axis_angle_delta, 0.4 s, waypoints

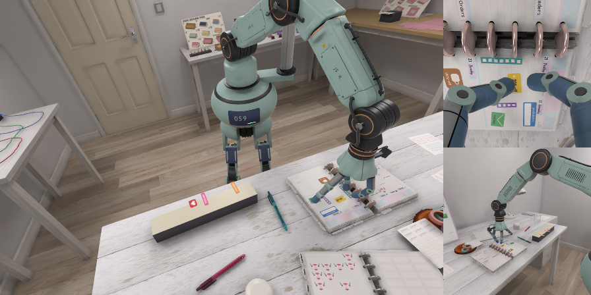R 502 295 806, -1 -1 -100, 99 -14 -1, 81, tips 0 -12 147, 18 10 147, -98 57 127. Base. Camera 942 23 1353, -78 -14 -62, -6 99 -14

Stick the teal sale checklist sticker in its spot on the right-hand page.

position: 0.1 0.2 -0.4; rotation: 0.01 -0.25 -0.97 9.0; gripper: 8.1; thumb: 0.0 0.0 0.0; index: 0.0 0.0 0.0; middle: 0.0 0.0 0.0
base: 0.0 0.0 0.0
